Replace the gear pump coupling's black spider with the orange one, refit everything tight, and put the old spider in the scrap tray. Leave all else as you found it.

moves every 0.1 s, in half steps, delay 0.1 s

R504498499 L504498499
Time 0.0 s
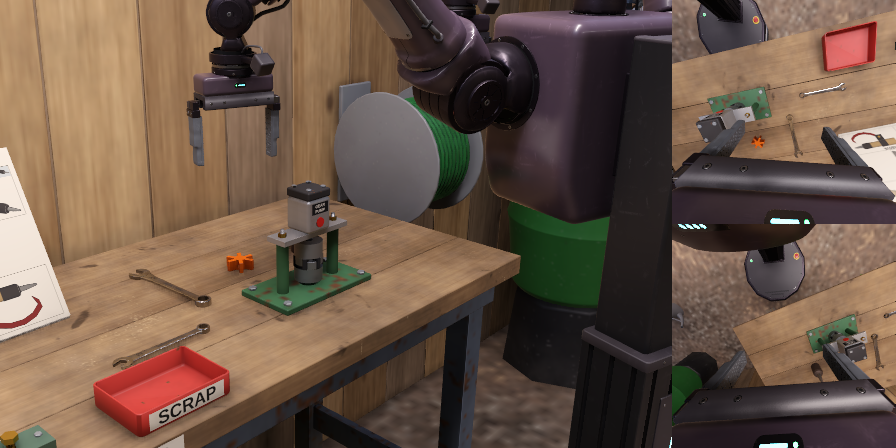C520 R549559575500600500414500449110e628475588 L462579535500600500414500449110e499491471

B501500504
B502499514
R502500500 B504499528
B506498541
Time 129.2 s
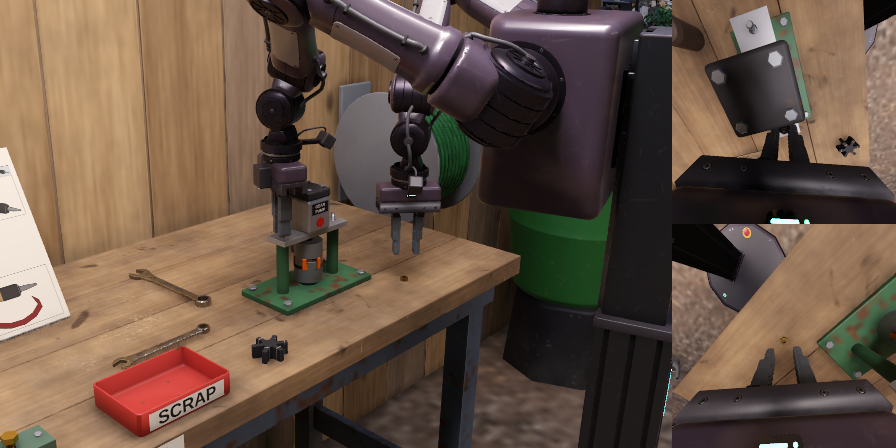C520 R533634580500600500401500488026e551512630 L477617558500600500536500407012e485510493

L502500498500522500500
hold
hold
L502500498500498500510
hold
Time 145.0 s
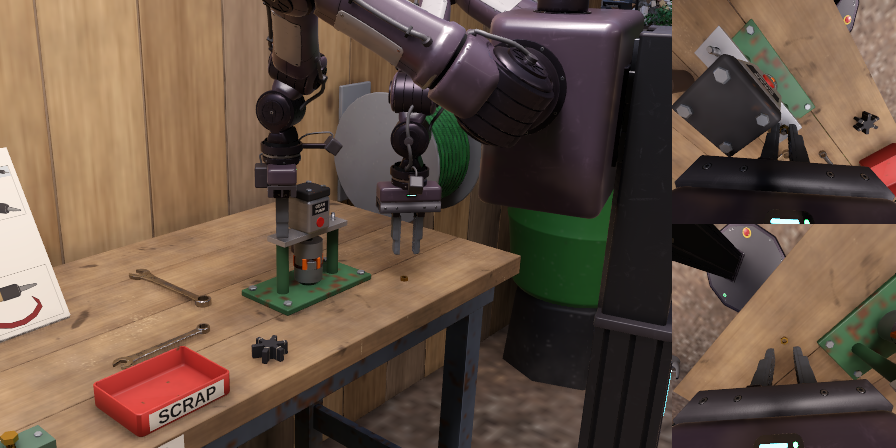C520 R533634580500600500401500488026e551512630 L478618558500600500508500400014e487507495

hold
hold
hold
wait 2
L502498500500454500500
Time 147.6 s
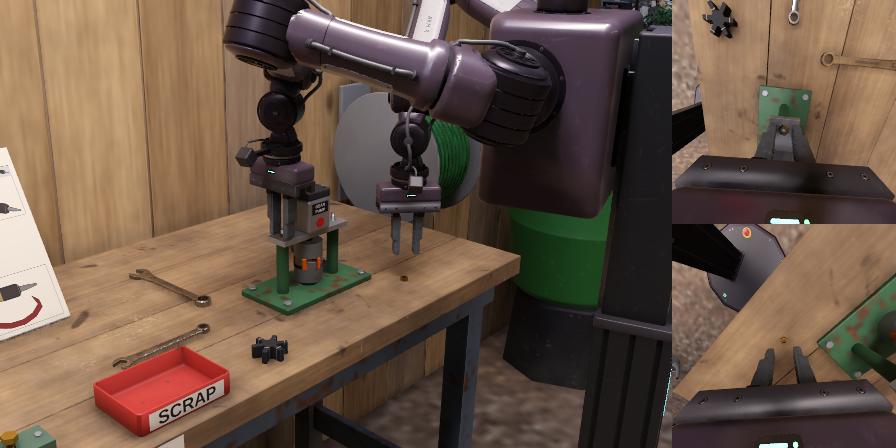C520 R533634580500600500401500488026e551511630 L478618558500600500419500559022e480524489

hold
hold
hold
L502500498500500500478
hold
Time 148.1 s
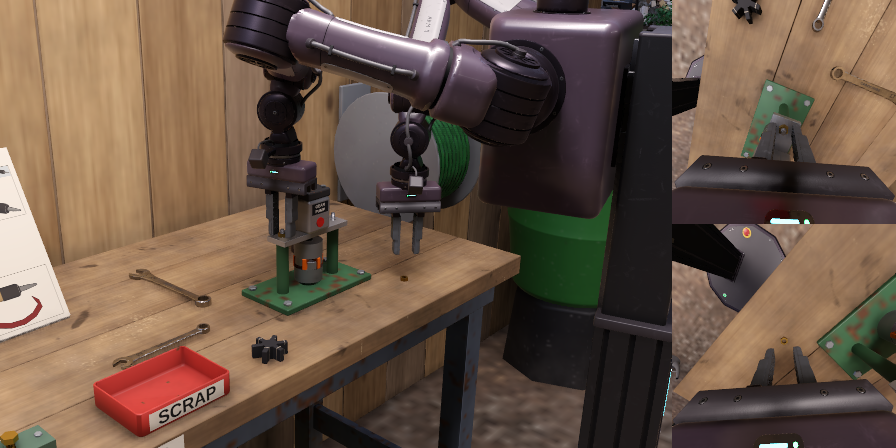C520 R533634580500600500401500488026e551511630 L477618558500600500410500543022e480524489

hold
hold
hold
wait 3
L502498500500550500500
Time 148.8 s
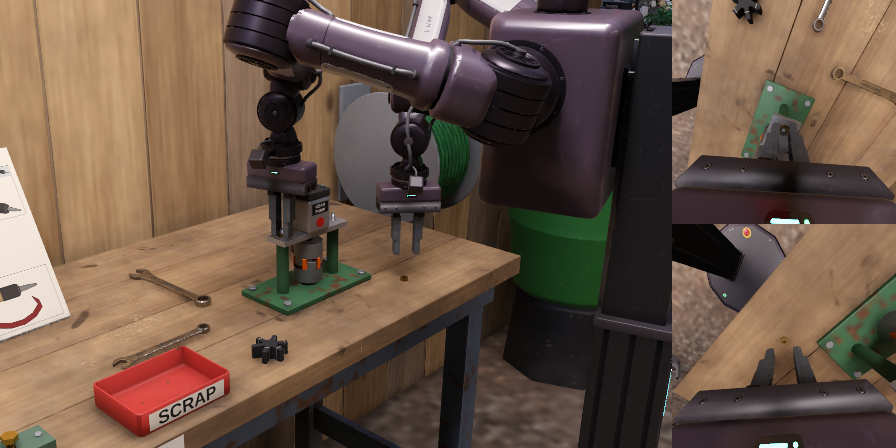C520 R533634580500600500401500488026e551511630 L477618558500600500410500543012e480524489

L502498500500598500500e507476505
L502498500500614500500
L502498500500616500500
L502498498500616500500e511474510
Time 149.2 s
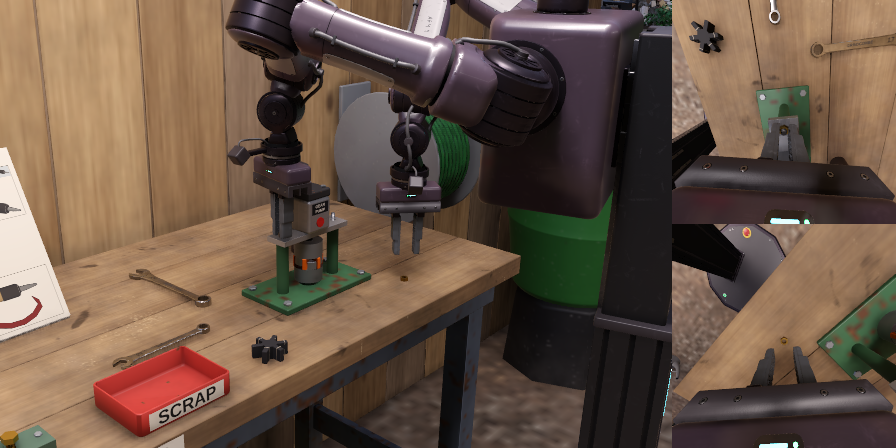C520 R533634580500600500401500488026e551512630 L477618558500600500450500586012e481520490

L502498498500614500500
L502498498500614500500
L502498498500616500500e512474512
L502498498500616500500
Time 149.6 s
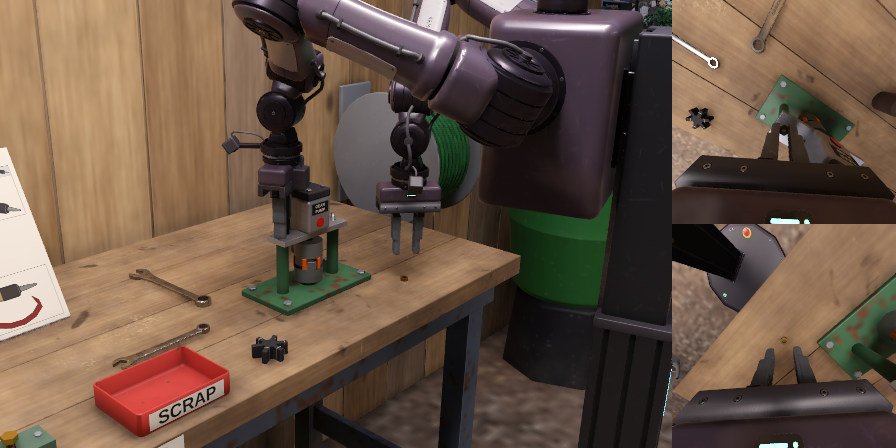C520 R533634580500600500401500488026e551512630 L477618558500600500535500594012e483515491

L502498498500614500500e505492509
L502498498500616500500e499502504
L502498498500616500500e499502504
L502498498500616500500e499504506
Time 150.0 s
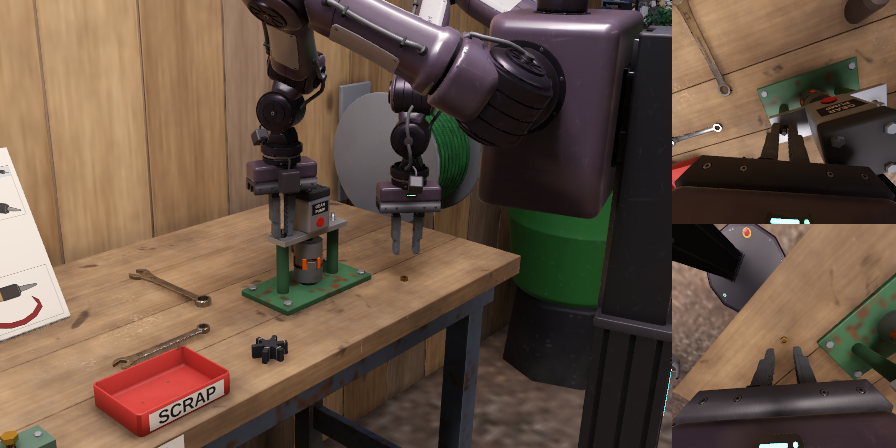C520 R533634580500600500401500488026e551512630 L478618558500600500595500531012e485511493

L500498498500610500500e499502504
L500498498500584500500
L500498498500558500500e496510501
L500498498500544500500
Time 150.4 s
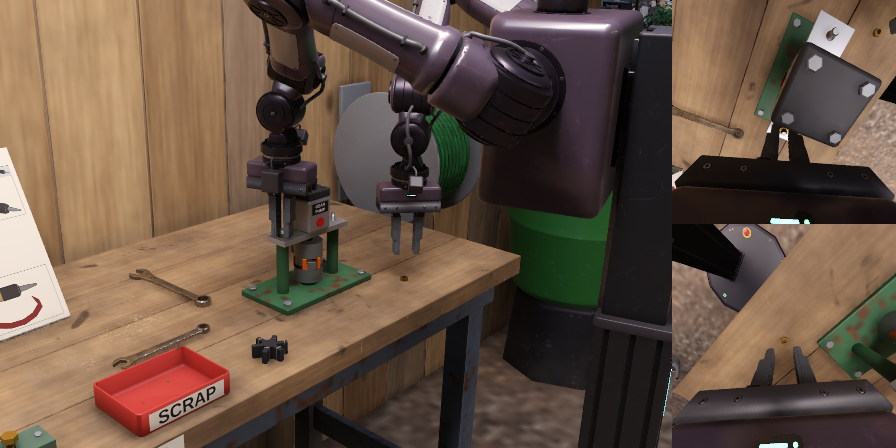C520 R533634580500600500401500488026e551511630 L478618558500600500589500455012e485511493

L500498498500542500500
L500498498500544502500
L500498498500544502500
L500498498500544502500e496508499
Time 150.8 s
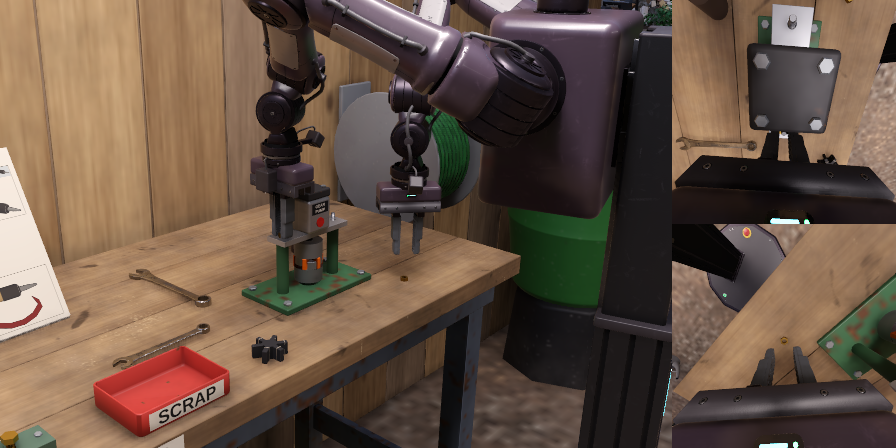C520 R533634580500600500401500488026e551512630 L478618558500600500570500428012e485511493

L500498498500542500500
L500498498500528500500
hold
hold
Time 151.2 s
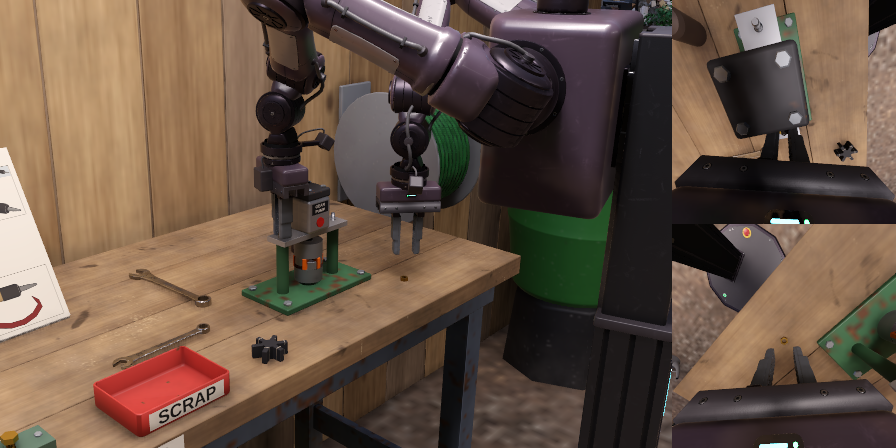C520 R533634580500600500401500488026e551512630 L478618558500600500549500413012e485512493

R502516498500498500500 L500498498500504500514
R500536498500496500500e483540507
R500546498e481560515
R502548500e485562516
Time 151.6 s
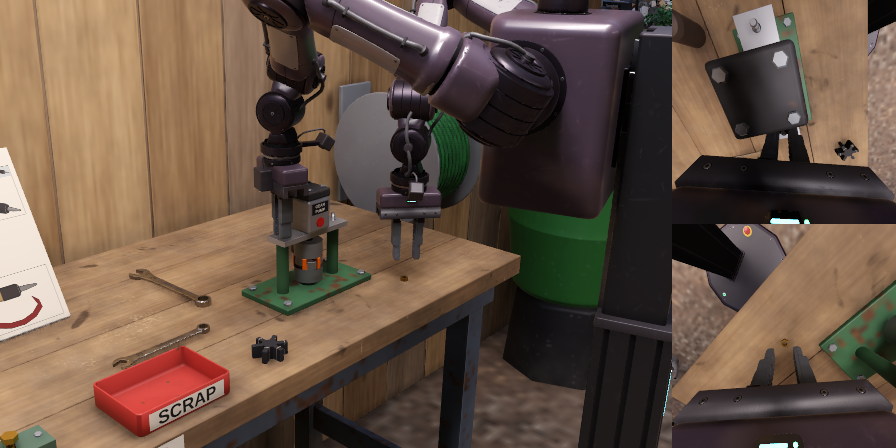C520 R533638580500600500401500486026e549516630 L478618558501600500548500412012e485512493

R502538500e490552511
R502524498e495538507
R500512498e497520504
Re500508502
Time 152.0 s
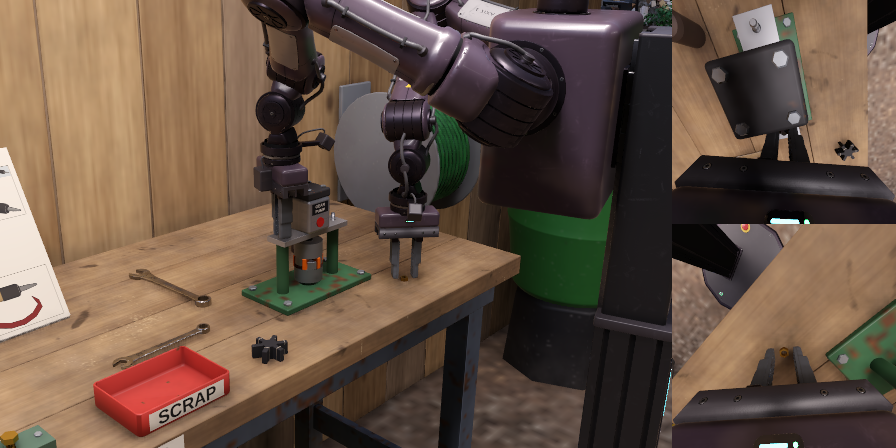C520 R534646580501600500401501486026e547527633 L478618558501600500548500412012e485512492

hold
hold
hold
hold
hold
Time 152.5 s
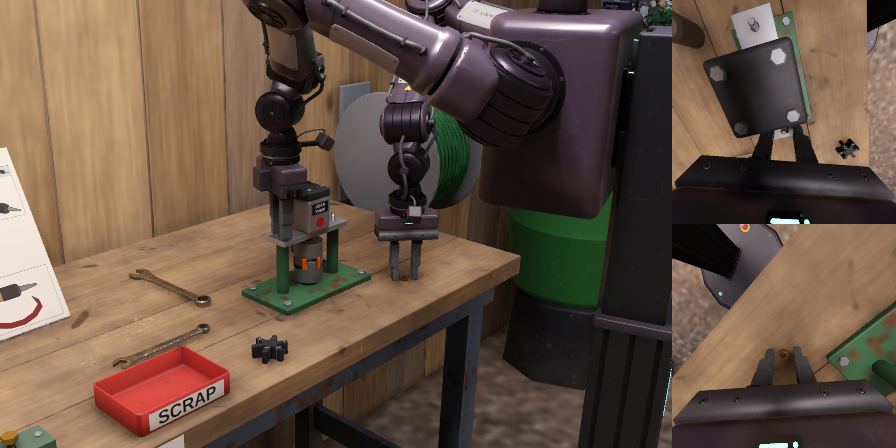C520 R533647580500600500401500486026e547527633 L477618558500600500547500412026e485511492

R502498500500500500474
hold
hold
R502500498
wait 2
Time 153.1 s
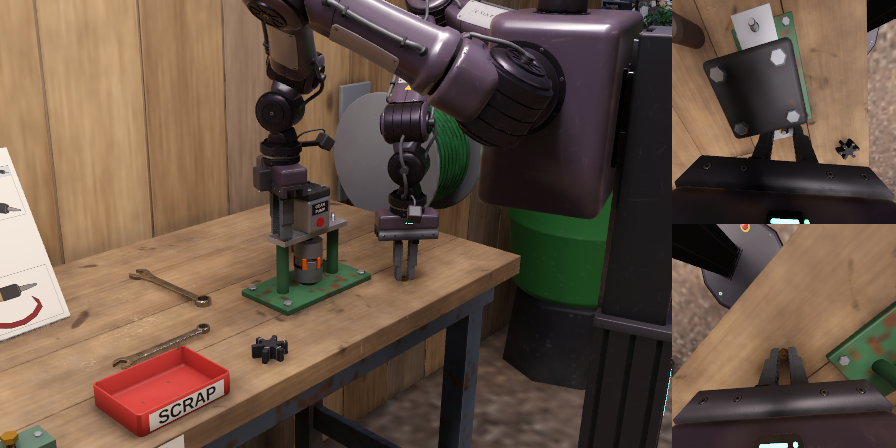C520 R533647580500600500401500486012e547527633 L477618558500600500547500412026e485511493

hold
hold
L502480500
L502462498500498502500
L504452488500486502500
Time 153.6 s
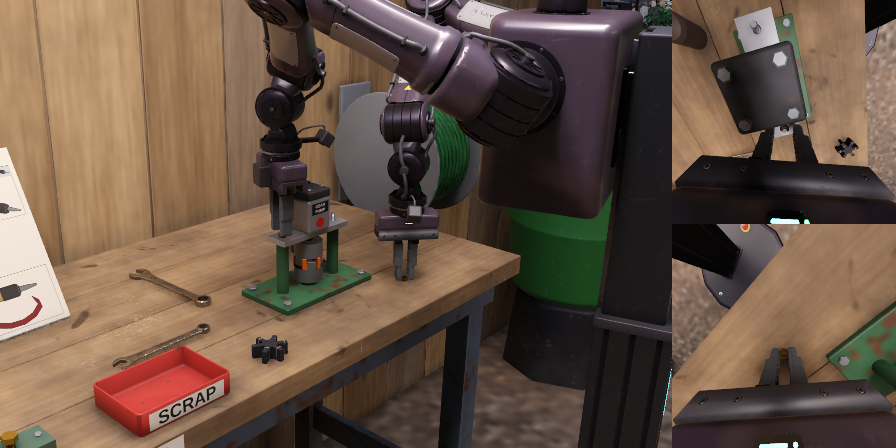C520 R533647580501600500401501486012e547527633 L477615558500600500547500412026e485511492

L504452478500472500500
L500466464500454498500
R502496498 L500482451500436498500
R502482498e510500512 L500492439500420500500
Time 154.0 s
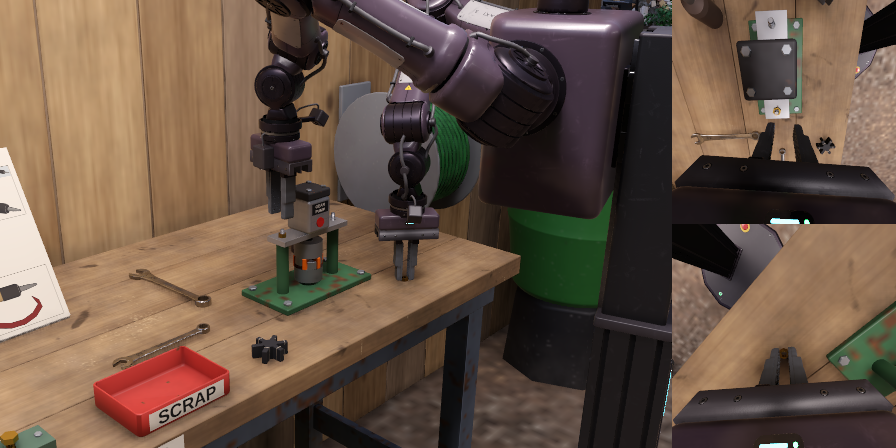C520 R533647580500600500401500486012e547527633 L477607552500600500570500428026e486507485

R500460500502498502500e519498519 L499498433500410500500
R502438500 L501500431500406500500
R502420500500496500500 L501500429498406500500
R500406500500492500500 L501502429498406500500
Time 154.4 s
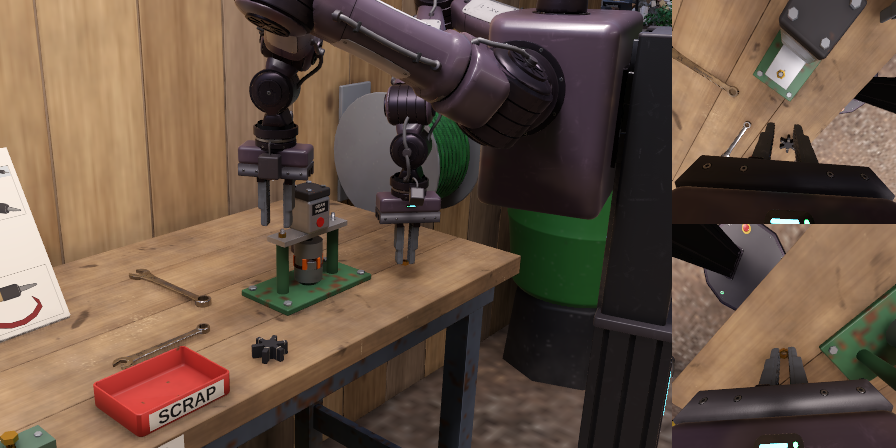C520 R533636580499600500401499485012e551525636 L477607537500600501599500489026e486511469

R494398499500490498500 L501502431500406500500e513522435
R475404502500490498500 L501502431500406500500e519520436
R453418502500490500500 L499504431500406502500
R426444504500490500500 L499516433500408500500
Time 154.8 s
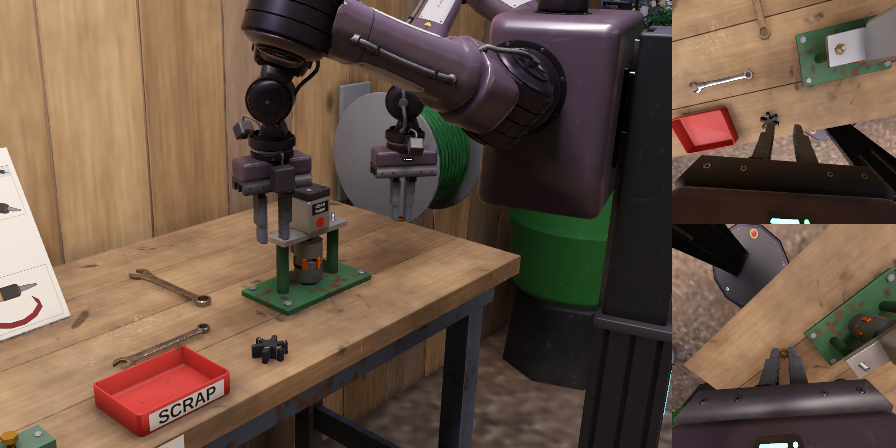C520 R529615580500600500403500477012e560511638 L476607522500600501581500558026e489517454

R408470505500490500500 L498528437500414500500
R406488505500490500500 L498546447498428500500
R416498507500492500500 L500560462498444500500e506528479
R434504507500494502500 L502558478500466500500e499522494
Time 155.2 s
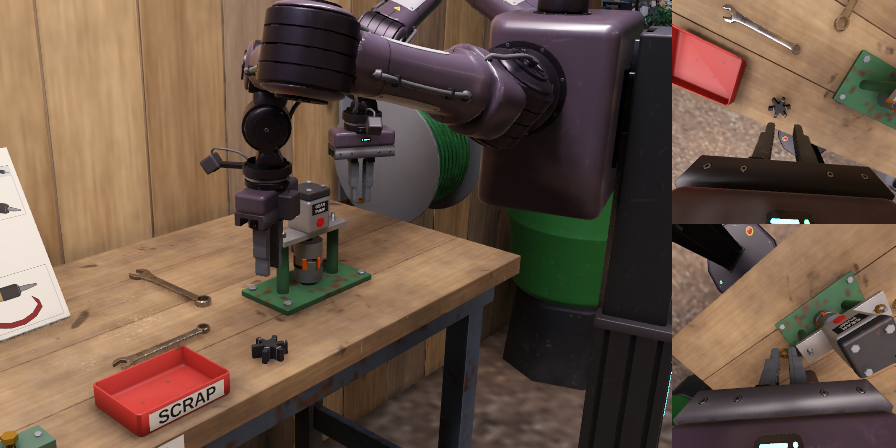C520 R509609581501600500405501470012e556508632 L476616509500600500533500594026e494526441

R450510506 L504550490500484500500e494516501
R473516504500498502500 L507536497
R492518501 L504524501
R502512500 L502510500500500502500
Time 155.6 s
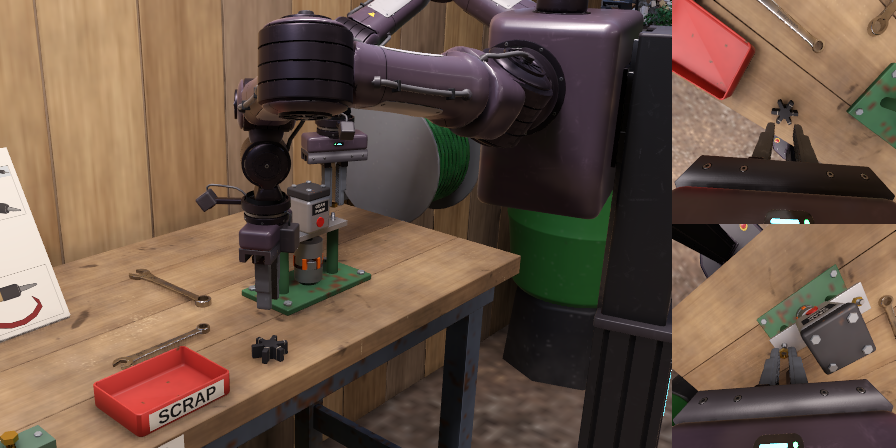C520 R499612582500600500405500468012e550510628 L476626506500600500522500598026e493530440

R504504501
hold
hold
hold
hold
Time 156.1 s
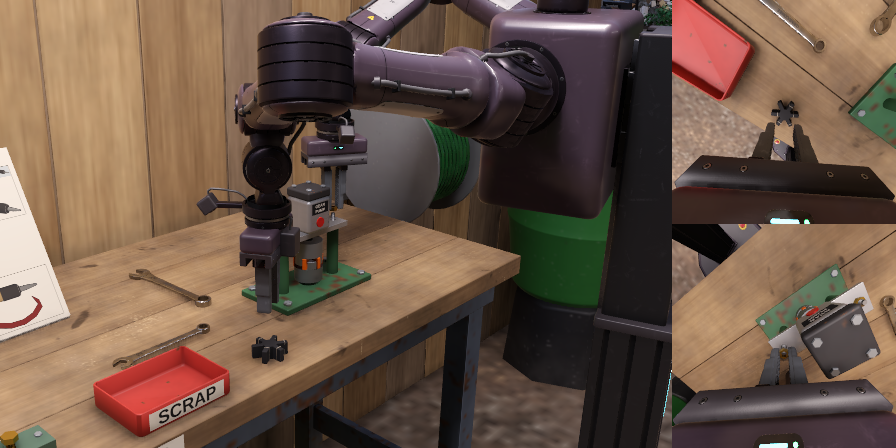C520 R499613582500600500405500468012e550511628 L476627506500600500522500598026e493530440

hold
L504498503
R504498503
L502500502
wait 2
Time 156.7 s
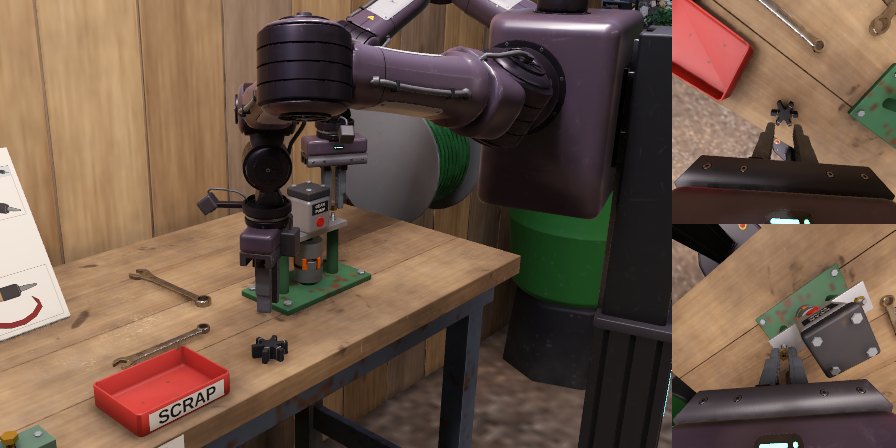C520 R499613582500600500405500468012e550511628 L476627507500600500522500598026e493530441

R502500500 L504498501
R502502500
R504506501
R504508501
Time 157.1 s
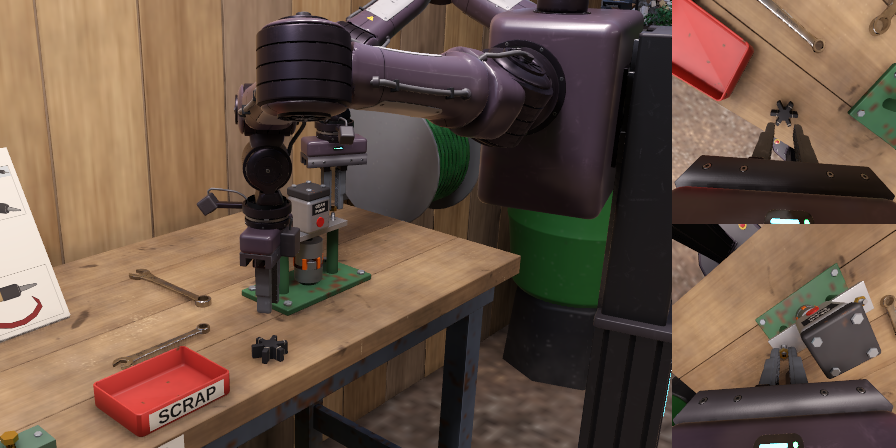C520 R499614582500600500405500468012e550511628 L476627507500600500522500598026e493530441

R502508500
R502508500
R504508501
R504508501
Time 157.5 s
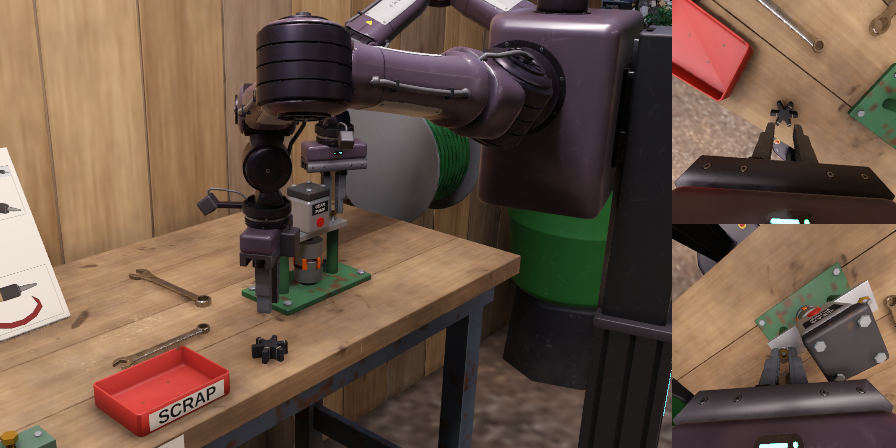C520 R499616582500600500405500468012e549512628 L476627507500600500522500598026e493530441

R504506501
R502504500
hold
hold
R504500501500548500500 L502498500500500500540
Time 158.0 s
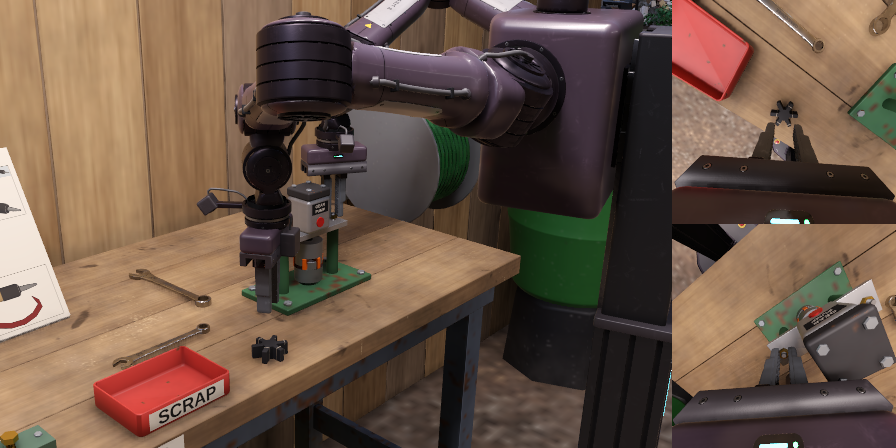C520 R499617582500600500405500468012e549513628 L476627507500600500522500598026e493530441

R504500501500594500500e495520507 L502498500500500500540
R504500501500610500500 L502498500500500500540
R504500501500610500500 L504498501500500500540
R504500501500610500500 L504498501500500500536
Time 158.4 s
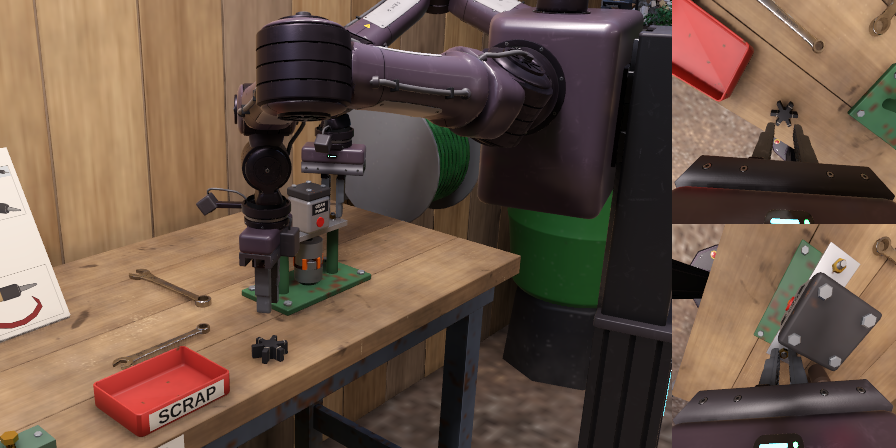C520 R499617582500600500403500524012e548516630 L476627507500600500522500598032e493530441

R504500501500610500500
R504500501498610500500e497516504
R504500501498612500500e498502498
R504500501500610500500
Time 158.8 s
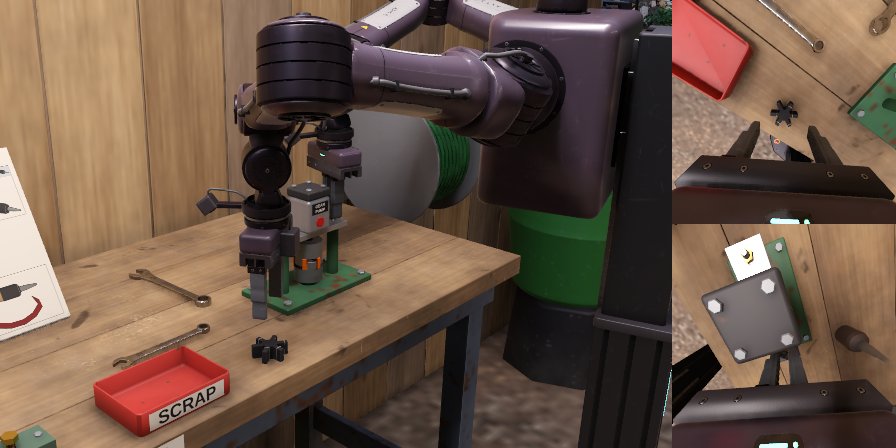C520 R499617582500600500454500589012e548522632 L476627507500600500522500598068e493530440

R504500501500610500500e498498498
R504500501498610500500
R504500501500610500500e498498498
R504500501500612500500
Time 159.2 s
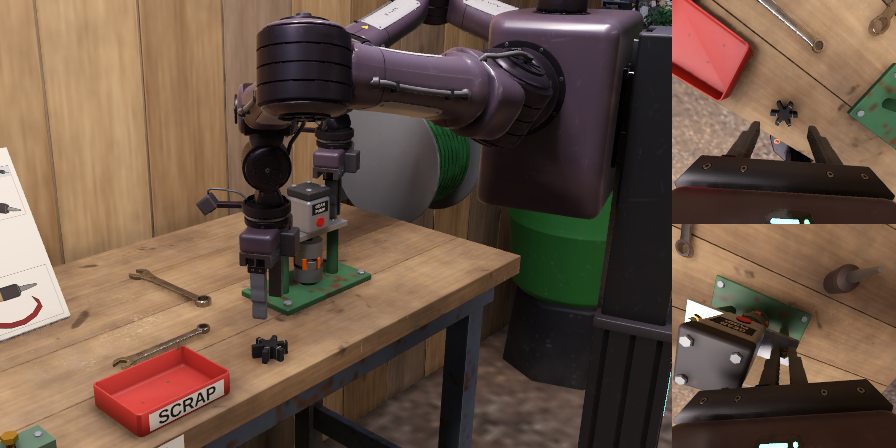C520 R499617582500600500536500593012e548522632 L476627507500600500522500598068e493530440

R504500501500610500500e496504497
R504500501498610500500e499496496
R504500501500610500500e496504497
R504500501500610500500e496502497
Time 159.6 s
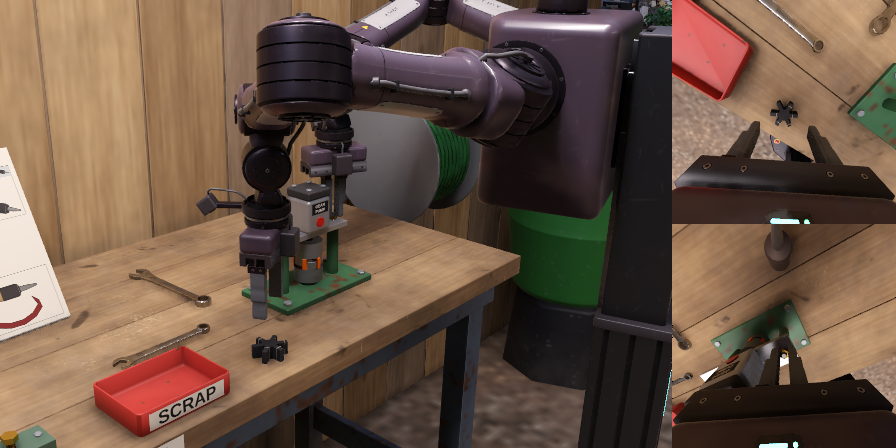C520 R499617582500600500594500534012e548521632 L476627507500600500522500598068e493530440

R504500501498610500500
R504500501500612500500e498500498
R504500501500612500500e498500498
R504500501500610500500e499496496
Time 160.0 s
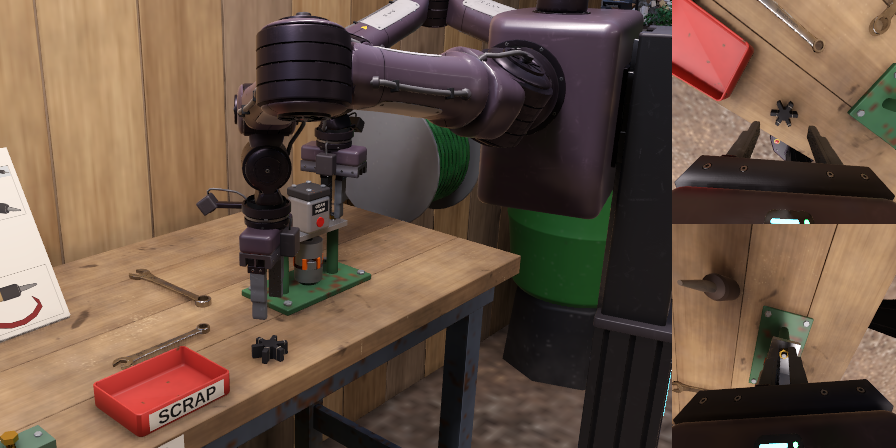C520 R499617582500600500587500451012e548522632 L476627507500600500522500598068e493530440

R502500500500610500500e498502500
R502500500498612500500
R502500500498604500500e497514504
R502500500500562500500
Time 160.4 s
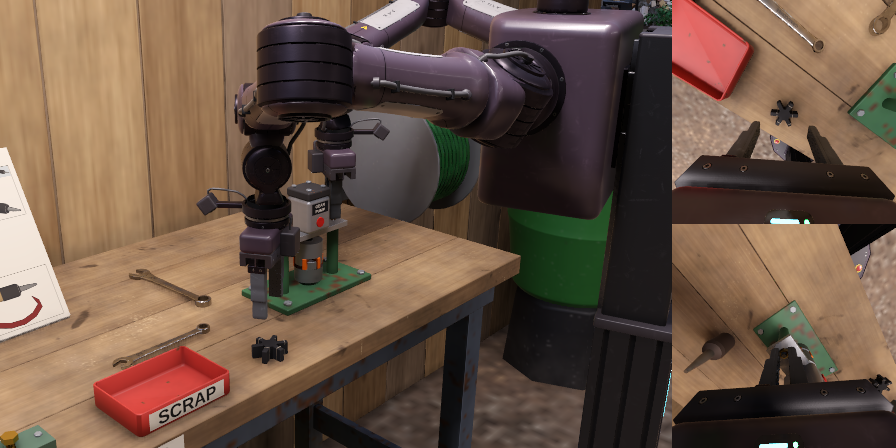C520 R499617582500600500521500402012e548524633 L476627507500600500522500598068e493530440

R502500500500522500500
hold
hold
R504500501500498502510
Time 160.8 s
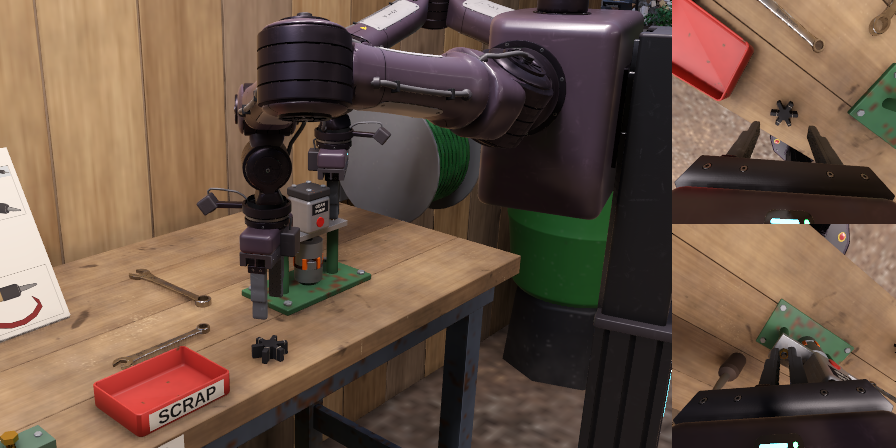C520 R499617582500600500492500400012e547524632 L476627507500600500522500598068e493530440

hold
R504500501500500500500
hold
hold
